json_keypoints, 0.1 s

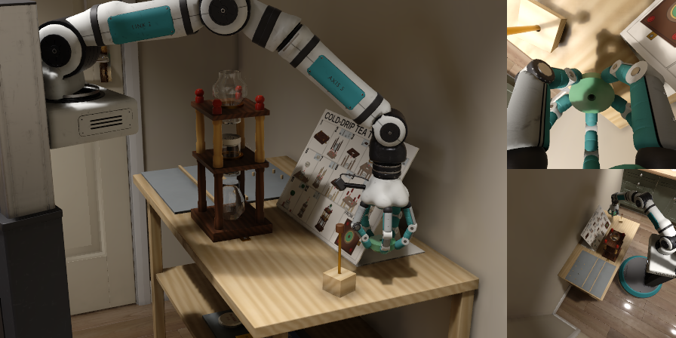R 527 -492 95, 0 0 -100, 93 -38 0, 50, tips 0 -33 145, 32 -11 145, 20 27 145, -19 26 145, -32 -11 146. Base. Camera -549 -1411 715, 59 75 -31, 79 -62 0
{"arm": {"points": [527.5, -492.1, 215.1, 494.9, -478.7, 95.1, 560.0, -505.4, 95.1], "thumb": [0.0, -33.1, 145.1], "index": [31.8, -10.8, 145.4], "middle": [19.6, 27.2, 145.2], "ring": [-19.4, 26.4, 145.3], "little": [-31.7, -10.8, 145.8]}, "base": [0.0, 0.0, 0.000]}

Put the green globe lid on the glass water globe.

{"arm": {"points": [527.7, -492.4, 236.7, 502.2, -481.9, 116.7, 553.0, -502.7, 116.7], "thumb": [0.0, -19.1, 139.1], "index": [8.8, 0.2, 134.4], "middle": [6.6, 7.2, 134.2], "ring": [-6.1, 5.5, 134.2], "little": [-7.5, -0.7, 133.6]}, "base": [0.2, 0.2, 0.000]}
